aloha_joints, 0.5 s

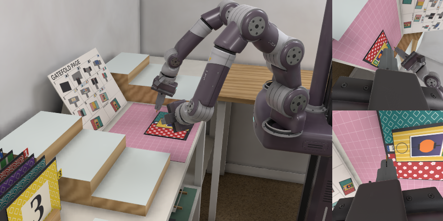R joints -19 36 14 87 -12 29 121, 543 -43 84, 27 -1 -96, -96 4 -27, 0. L joints 34 15 28 116 -93 -57 115, 446 227 157, 59 -60 -53, 37 -38 85, 0. Torso joints 701. Base. Camera 190 1340 713, 21 -89 -41, -97 -23 2
[0.600, 0.266, 0.494, 2.019, -1.630, -0.989, 2.002, 0.00, -0.334, 0.631, 0.244, 1.521, -0.201, 0.500, 2.107, 0.00, 0.701, 0.000, 0.000, 0.000]

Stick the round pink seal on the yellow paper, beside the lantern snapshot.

[0.598, 0.264, 0.495, 2.021, -1.626, -0.988, 1.999, 0.00, -0.330, 0.628, 0.247, 1.526, -0.201, 0.493, 2.101, 0.00, 0.701, 0.000, 0.000, 0.000]
